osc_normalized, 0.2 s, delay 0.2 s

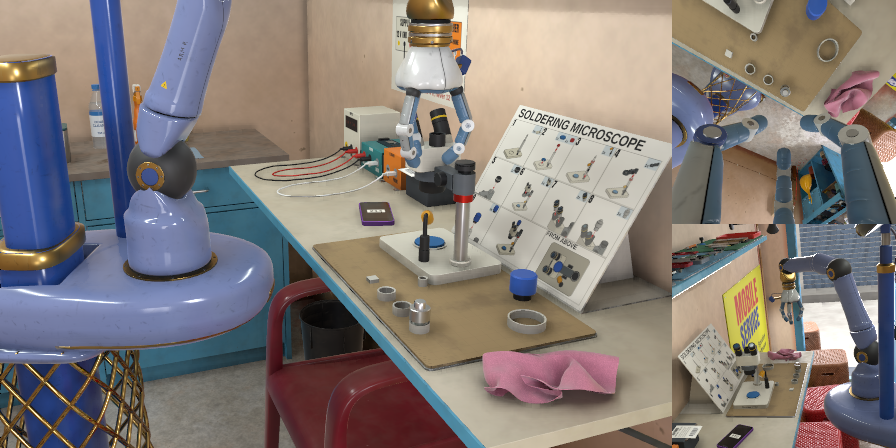R 481 -139 280, 0 -1 -100, 40 -92 0, 43, tips 0 -30 147, 26 15 146, -26 15 147. Base. Camera 397 -1118 507, -4 95 -32, 100 4 -1

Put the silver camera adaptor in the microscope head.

[0.003, -0.001, -0.296, 0.000, 0.000, 0.000, 0.39, 0.000, 0.000, 0.000, 0.000, 0.000, 0.000, 0.000, 0.000, 0.000, 0.000, 0.000, 0.000]
